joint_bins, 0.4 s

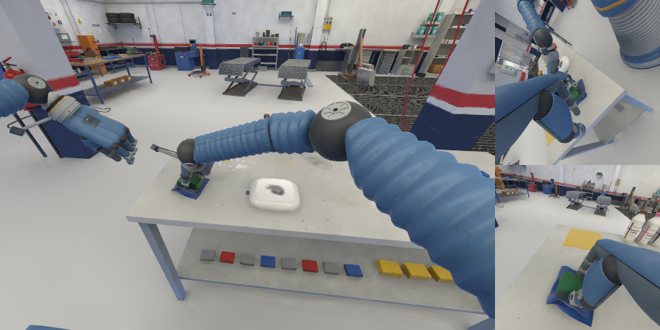R joints 98 -17 62 63 64 52 -63, 746 341 46, 7 37 -93, 99 -17 0, 24, tips 26 40 198, 28 109 201, 11 69 117, -18 65 104. L joints 100 71 83 78 -57 -73 -99, 693 583 174, 40 9 -91, 6 99 12, 13, tips 26 -47 198, 29 -102 200, 11 -70 120, -18 -65 106. Torso joints 293. Camera 109 18 594, 81 8 -58, 10 -99 0

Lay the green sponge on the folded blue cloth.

128 128 128 128 128 128 128 86 128 109 128 127 147 128 127 129 129 128 128 130 128 128 128 128 128 128 128 22 128 128 128 128 128 128 128 128 128 128 128 128 128
